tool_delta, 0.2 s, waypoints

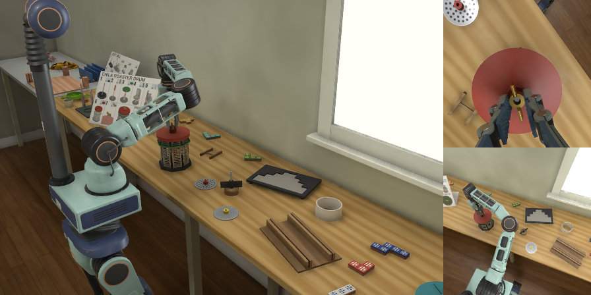R -242 749 1915, 0 100 0, -97 0 -23, 22. Base. Camera 1809, -1 42 91, 100 2 0

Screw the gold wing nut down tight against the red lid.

R500500500500500501479 B500500500
